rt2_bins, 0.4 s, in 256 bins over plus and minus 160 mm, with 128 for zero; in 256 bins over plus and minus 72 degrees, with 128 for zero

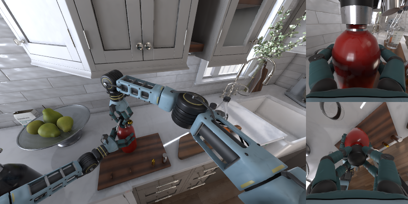R 545 33 273, 0 0 -100, -58 -81 0, 21, tips 19 -19 130, 19 19 131, -19 18 130, -19 -19 130. L 546 31 163, 57 -82 0, -82 -57 0, 88, tips 19 50 131, 19 -54 132, -19 -57 132, -19 54 132. Base. Camera 139 -21 666, 77 -21 -60, -26 -97 0

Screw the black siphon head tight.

0 128 128 128 128 128 42 241 128 128 128 128 128 128 128 128 128 128 128 128 128 128 128 128 128 128 87 128 128 128 128 128 128 128 128 128 128 128 128 128 128 128
